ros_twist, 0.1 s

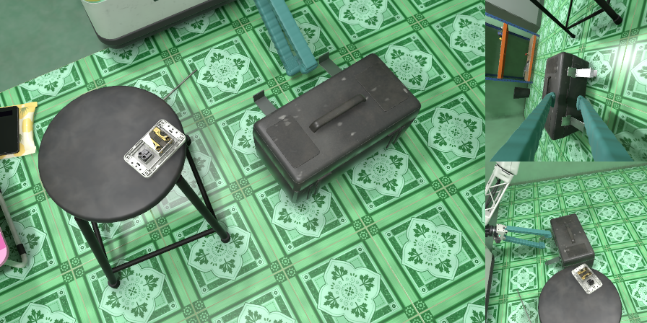R 710 195 183, 82 9 -56, -56 -6 -83, 78. Camera 1339 -231 1315, -36 14 -92, 44 90 -4

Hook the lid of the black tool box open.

twist: {linear: {x: 0.132, y: 0.008, z: -0.044}, angular: {x: 0.06, y: -0.18, z: -0.02}}
gripper: {position: 0.078}
